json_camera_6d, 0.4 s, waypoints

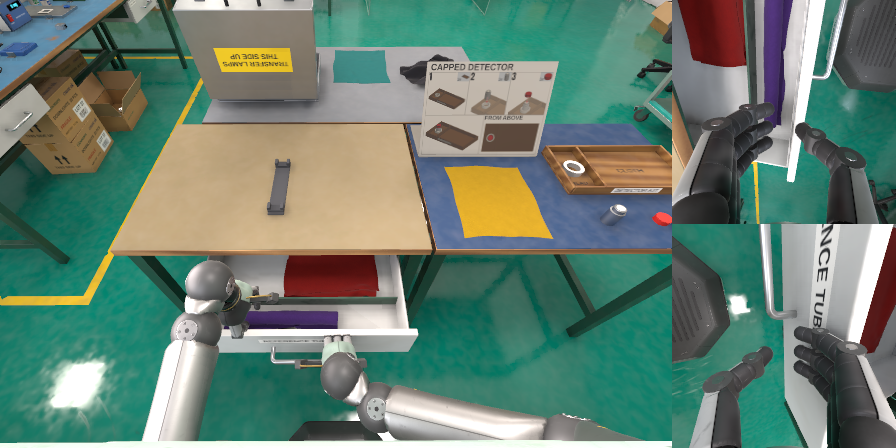R 6 334 783, -2 27 96, -6 -96 27, 24, tips 0 -22 145, 23 20 147, 0 19 146, -23 18 146. L -212 213 733, 0 48 88, 0 88 -48, 25, tips 0 22 145, 23 -20 147, 0 -20 146, -23 -20 147. Base. Head 0 52. Camera 1524, 0 -62 -78
{"right": {"position": [0.006, 0.334, 0.783], "rotation": [-0.998, 0.056, -0.038, -0.065, -0.962, 0.265], "gripper": 0.024, "thumb": [0.000, -0.022, 0.145], "index": [0.023, 0.020, 0.147], "middle": [0.000, 0.019, 0.146], "ring": [-0.023, 0.018, 0.146]}, "left": {"position": [-0.212, 0.213, 0.733], "rotation": [1.000, 0.000, 0.000, 0.000, 0.877, -0.481], "gripper": 0.025, "thumb": [0.000, 0.022, 0.145], "index": [0.023, -0.020, 0.147], "middle": [0.000, -0.020, 0.146], "ring": [-0.023, -0.020, 0.147]}, "base": [0.000, 0.000, 0.000], "head": [-0.002, 0.901]}

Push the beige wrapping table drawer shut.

{"right": {"position": [0.007, 0.271, 0.830], "rotation": [-1.000, 0.012, -0.016, -0.014, -0.983, 0.184], "gripper": 0.025, "thumb": [0.000, -0.022, 0.144], "index": [0.023, 0.021, 0.146], "middle": [0.000, 0.021, 0.146], "ring": [-0.023, 0.028, 0.147]}, "left": {"position": [-0.212, 0.213, 0.733], "rotation": [1.000, 0.000, 0.000, 0.000, 0.876, -0.481], "gripper": 0.025, "thumb": [0.000, 0.022, 0.144], "index": [0.023, -0.021, 0.146], "middle": [0.000, -0.020, 0.146], "ring": [-0.023, -0.021, 0.146]}, "base": [0.000, 0.000, 0.000], "head": [-0.003, 0.901]}
